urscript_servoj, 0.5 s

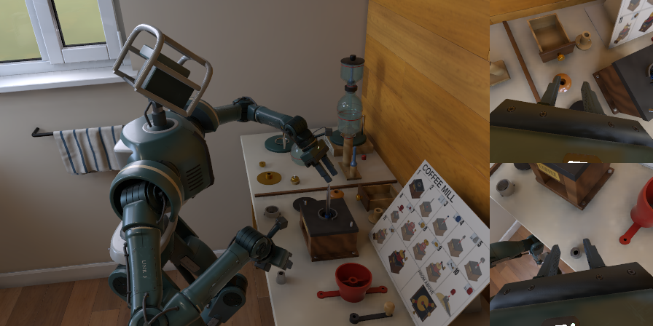R joints 22 58 -32 132 -109 67 -12, 375 -145 72, 27 56 -78, 90 -43 0, 45. L joints 53 67 -56 118 -120 60 29, 511 255 112, 59 -24 -77, -37 -93 1, 40. Torso joints 343. Base. Camera 485 -1078 933, -17 85 -50, 98 17 -6
servoj([0.3895, 1.0128, -0.5544, 2.3074, -1.8941, 1.1758, -0.2025]) # right
rq_move(151) # right
servoj([0.9296, 1.1628, -0.9735, 2.0549, -2.0879, 1.0532, 0.4984]) # left
rq_move(162) # left
set_torso([0.343])
set_base([0.000, 0.000, 0.0000])

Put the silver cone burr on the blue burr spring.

servoj([0.3413, 1.0065, -0.5769, 2.2720, -1.9337, 1.1250, -0.2431]) # right
servoj([0.9298, 1.1626, -0.9729, 2.0556, -2.0891, 1.0538, 0.4992]) # left
set_base([0.000, 0.000, -0.0001])
